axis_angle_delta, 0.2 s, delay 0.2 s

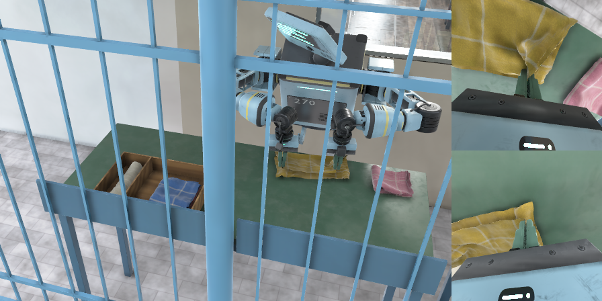R 516 -78 48, 0 0 -100, 18 -98 0, 2. L 473 133 47, 0 0 -100, -18 98 0, 3. Base. Camera 2028 120 1170, -79 -22 -58, -27 96 0

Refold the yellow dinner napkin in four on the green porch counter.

right position: 1.9 -0.2 -1.6; rotation: 0.07 -0.03 1.00 0.3; gripper: 0.0
left position: 1.3 -0.1 -1.8; rotation: 0.00 0.00 1.00 0.5; gripper: 0.5
